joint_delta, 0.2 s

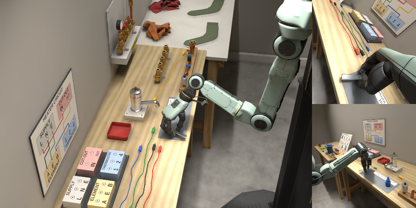R joints 35 2 113 28 -90 -44, 501 -161 34, 0 1 -100, 96 27 0, 19, tips 19 37 148, 31 72 150, 7 77 150, -14 52 67. Torso joints 696. Base. Camera 866 1448 1471, -14 -78 -61, -98 18 -1

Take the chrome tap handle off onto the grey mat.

R500496492500513493485t505538484i497481492m500482492r500500500
